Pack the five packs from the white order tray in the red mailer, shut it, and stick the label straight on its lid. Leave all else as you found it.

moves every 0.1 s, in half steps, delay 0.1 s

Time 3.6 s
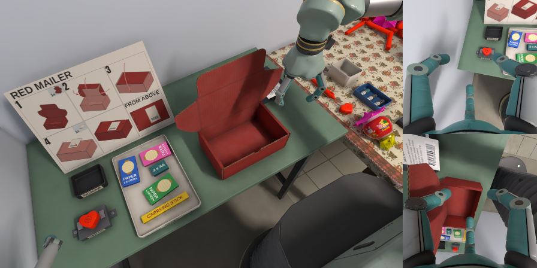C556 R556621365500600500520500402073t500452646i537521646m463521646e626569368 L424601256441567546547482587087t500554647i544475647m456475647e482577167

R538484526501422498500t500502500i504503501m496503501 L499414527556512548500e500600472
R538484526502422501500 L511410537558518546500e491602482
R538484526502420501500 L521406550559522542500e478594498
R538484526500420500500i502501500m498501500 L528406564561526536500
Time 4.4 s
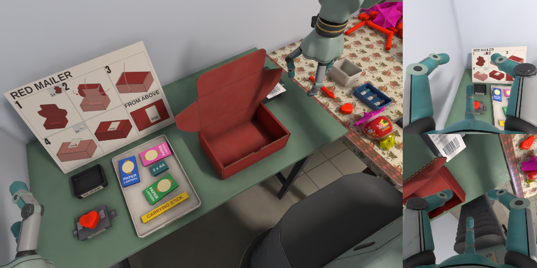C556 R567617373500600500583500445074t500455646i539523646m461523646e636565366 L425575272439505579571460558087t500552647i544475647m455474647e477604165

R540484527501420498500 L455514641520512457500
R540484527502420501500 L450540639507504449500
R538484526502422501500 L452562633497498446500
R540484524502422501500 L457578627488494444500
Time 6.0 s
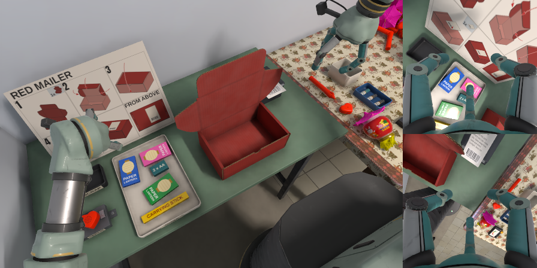C556 R581611384480598506586515550074t500455646i539523646m461523646e660568363 L421631340468580550488444582087t500552647i544475647m455474647e445604241

L601608530447476455500
L606598524447478457500
L603582516453478462500
L592566510458482469500
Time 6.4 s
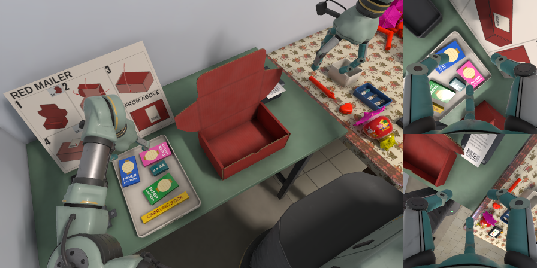C556 R581611384480598506586515550074t500455646i539523646m461523646e660568363 L436649345485596522467474591087t500552647i544475647m455474647e448604259

L579550504466484475500
L563536502472488480500
L544520500480492487500
hold
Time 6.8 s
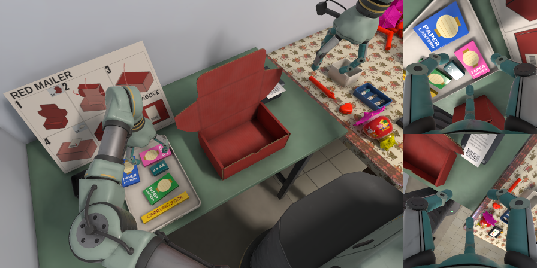C556 R581611384480598506586515550074t500455646i539523646m461523646e660568363 L448658345498600504457496590087t500552647i544475647m455474647e452605272

hold
hold
L501498498
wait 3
R503498497 L503496497
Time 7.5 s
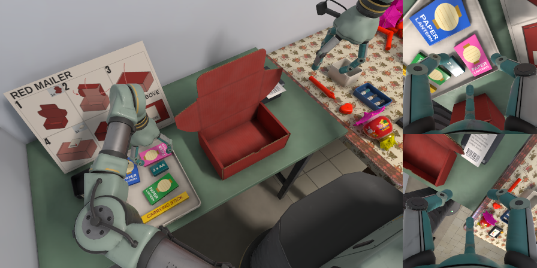C556 R581611384480598506586515550074t500455646i539523646m461523646e660568363 L450659345500600500456500590087t500552647i544475647m455474647e454605275

R503496497
hold
R503496497
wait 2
L503522500500498500500t500501500i502499500m499499500
L503546500
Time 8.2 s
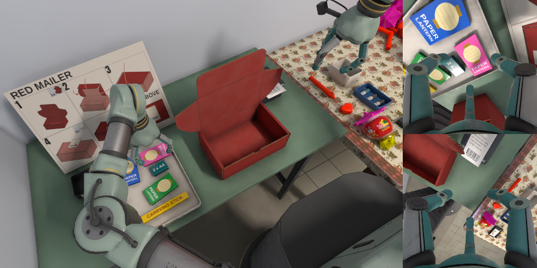C556 R581611384480598506586515550074t500455646i539523646m461523646e660568363 L450658345500600500456500590087t500552647i544475647m455474647e453605275

L503564500
L503564500t500496500i496502500m504502500
L501546498t500488500i490506500m510506500
L501528498i490506500m510506500
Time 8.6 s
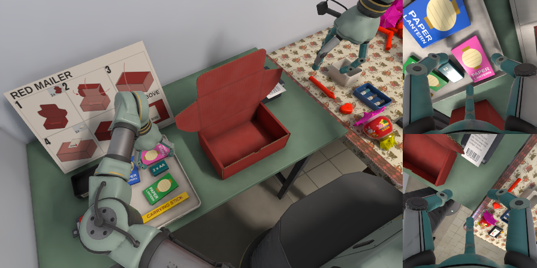C556 R581611384480598506586515550074t500455646i539523646m461523646e660568363 L450665345500600500455500589089t500553647i546474647m455474647e454609275

Lt500493500i494503500m506503500
Lt500498499i498502499m502502499
Lt500494498i493505498m507505498
Lt500491498i489508498m511508498
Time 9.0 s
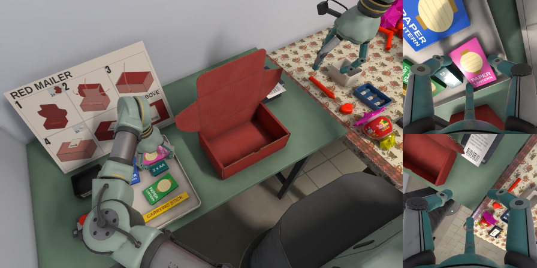C556 R581611384480598506586515550074t500455646i539523646m461523646e660568363 L450669346500600500455500589075t500545647i539477647m461477647e454611275

Li490507498m510507498
Lt500487498i490509498m510509498
L504500495t500486498i494509499m506509499
L513484490t500487498i496509499m504509499
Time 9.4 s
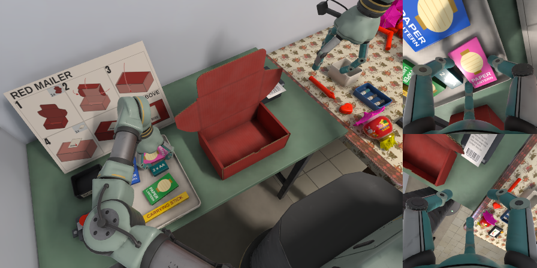C556 R581611384480598506586515550074t500455646i539523646m461523646e660568363 L450670346500600500455500589066t500545646i532478645m468478645e454611275

L528462479500498500500i493507498m507507498
L554436464
L579414450
L605410440
